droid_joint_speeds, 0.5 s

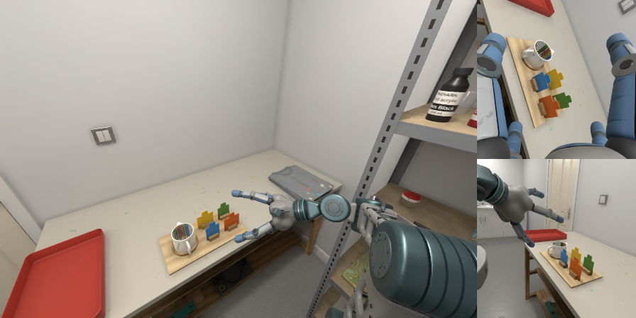R joints 119 -58 -6 132 -76 22 44, 347 -173 279, 76 48 -44, 57 -82 10, 160, tips 0 -93 158, 93 0 158, 0 93 158, -93 0 158. Torso joints 525. Base. Camera 15 110 724, 71 -52 -48, -59 -81 0

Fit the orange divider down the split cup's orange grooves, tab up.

[-0.01, 0.00, 0.00, 0.00, 0.01, 0.00, 0.00, 0.00, 0.000, 0.000, 0.000, 0.000, 0.000, 0.000, 0.000, 0.000, 0.000, 0.000, 0.000, 0.000, 0.000, 0.095, -0.002, -0.095]
